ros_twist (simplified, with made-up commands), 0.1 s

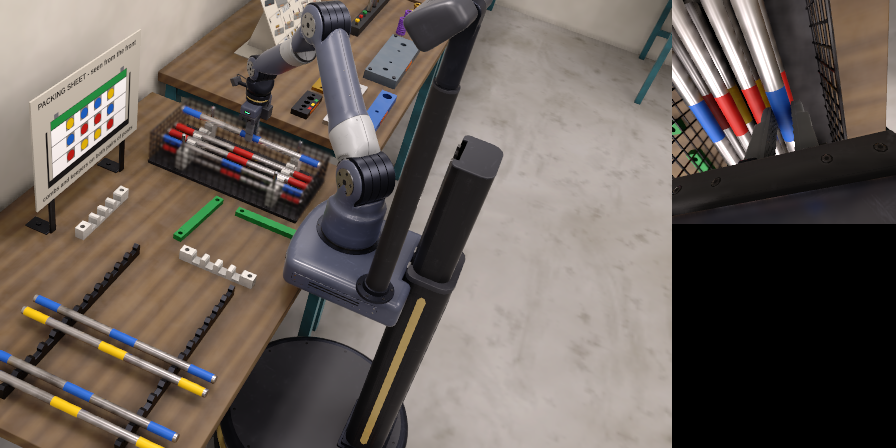R 464 -290 904, 1 0 -100, 0 -100 0, 19. Base. Camera -166 1386 2137, 14 -76 -64, -91 -35 21

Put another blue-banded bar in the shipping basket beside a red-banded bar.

twist: {linear: {x: 0.001, y: 0.008, z: -0.105}, angular: {x: 0.00, y: 0.00, z: 0.00}}
gripper: {position: 0.000}
cmd_vel: {linear: {x: 0.000, y: 0.000}, angular: {z: 0.00}}
